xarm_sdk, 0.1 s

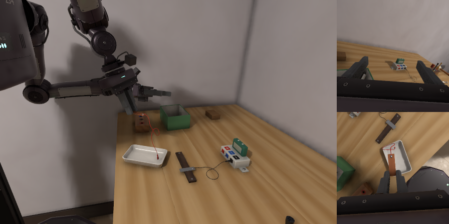R 415 33 180, 34 -10 -94, -60 -79 -13, 14. L 543 212 177, 89 -45 0, -43 -86 28, 110. Camera 454 -526 399, 14 91 -38, 99 -14 2
right.set_servo_cartesian([415.4, 33.2, 179.7, -171.8, -18.9, -40.1])
right.set_gripper_position(106)
left.set_servo_cartesian([542.9, 211.5, 176.7, 90.6, -73.5, 62.5])
left.set_gripper_position(850)

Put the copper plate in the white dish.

right.set_servo_cartesian([396.7, 29.0, 149.1, -173.0, -17.9, -39.7])
right.set_gripper_position(0)
left.set_servo_cartesian([543.1, 211.2, 176.5, 90.6, -73.5, 62.4])
